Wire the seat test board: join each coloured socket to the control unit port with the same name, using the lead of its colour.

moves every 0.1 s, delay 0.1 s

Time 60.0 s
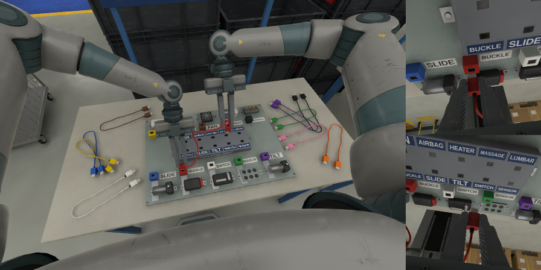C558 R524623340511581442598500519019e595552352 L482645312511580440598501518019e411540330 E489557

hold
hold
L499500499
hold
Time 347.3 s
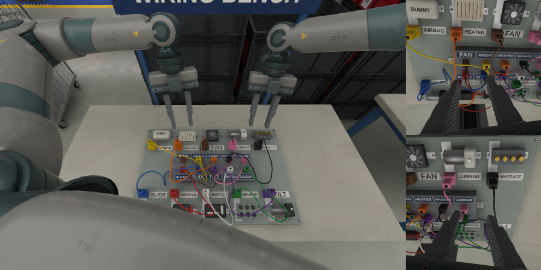C557 R550618339494592462599500484045e613527311 L483612335508593463598499520045e395556353 E519557

R492485492 L483502504
R497492495502502500500
hold
hold
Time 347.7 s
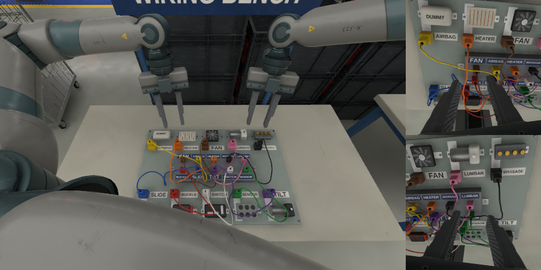C558 R547613336493594467598500479045e613520308 L477613336507594466598500521045e388555349 E519557

R500499498
hold
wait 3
L502499498
hold
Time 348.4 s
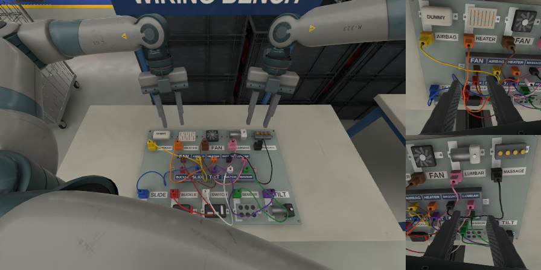C558 R547613336493594467598500479045e614520308 L477613336507594466598500521045e388555349 E519557

hold
hold
hold
R495504495503500499495
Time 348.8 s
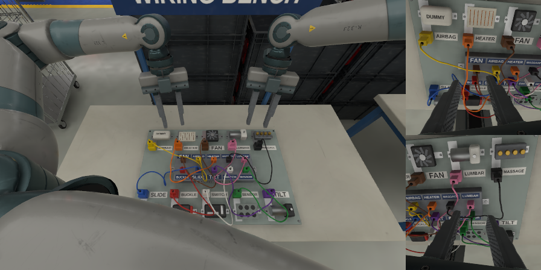C558 R547613336493594467598500479045e613520308 L477613336507594466598500521045e388555349 E519557

R489510490507501498487
R482520484511502497500
R476527480515503497491
R473535477517503497500
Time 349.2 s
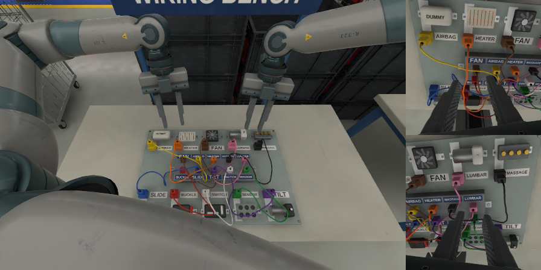C558 R543617333495596474598499478023e612518308 L477613336507594466598500521045e388555349 E519557

R473541477518504497500
R477547480517504496500
R483550485516503497500
R490552490511502498500e474519518
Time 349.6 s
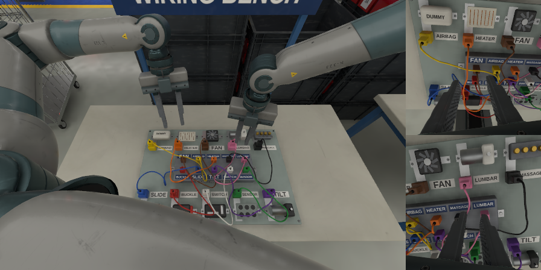C557 R535631328499600493597499474023e605516311 L477613336507594466598500521045e388555349 E519557

R495551494e483528516
R499546496e491532513
R500538497e498536510
R500524498e502528506
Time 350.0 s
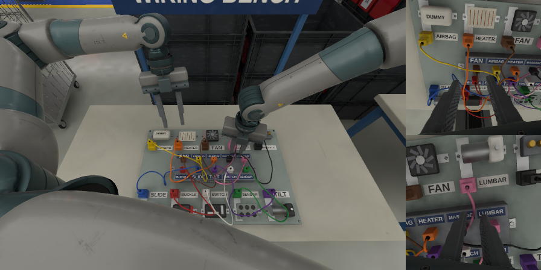C558 R534645326500600500596500473023e598523317 L477613336507594466598500521045e389555349 E519557

hold
R500504499
hold
hold
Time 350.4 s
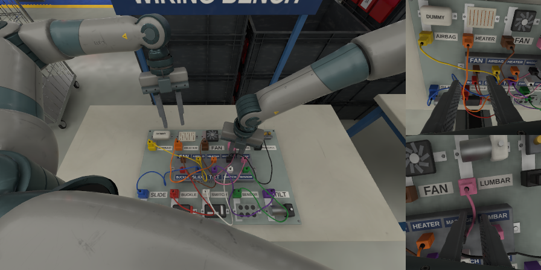C558 R533651326500600500596500473023e598530318 L477613336507594466598500521045e388555349 E519557

hold
hold
hold
R501499498
R502499498
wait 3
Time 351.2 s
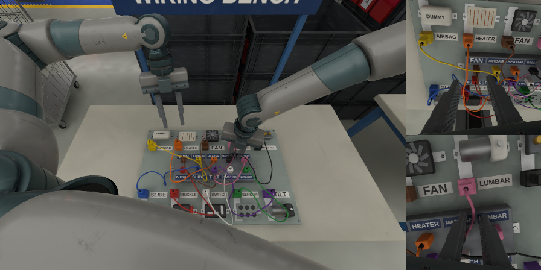C558 R534651326500600500596500473023e599530318 L477613336507594466598500521045e388555349 E519557

hold
R500500499500500500477
hold
hold
hold
